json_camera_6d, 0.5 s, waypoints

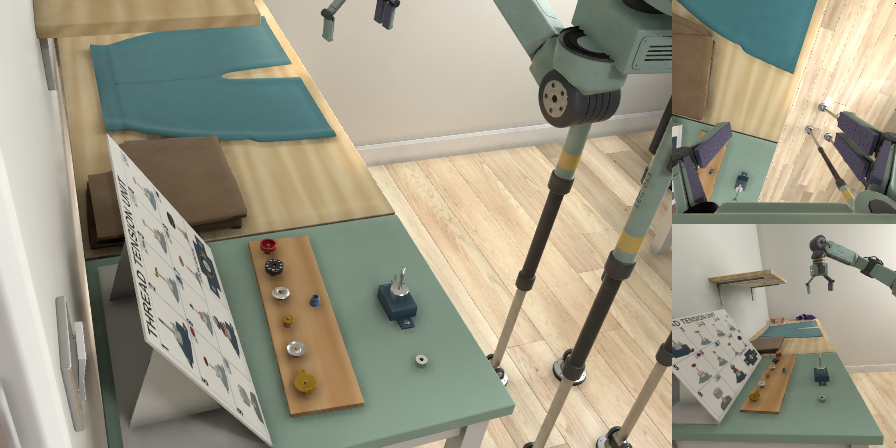R 37 -362 1392, -11 73 68, 80 -34 49, 120. Camera 885, 9 -77 -63
{"arm": {"position": [0.037, -0.362, 1.392], "rotation": [-0.589, -0.595, 0.547, 0.802, -0.341, 0.491], "gripper": 0.120}}

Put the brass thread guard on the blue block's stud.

{"arm": {"position": [0.035, -0.345, 1.380], "rotation": [-0.649, -0.568, 0.505, 0.752, -0.384, 0.535], "gripper": 0.073}}
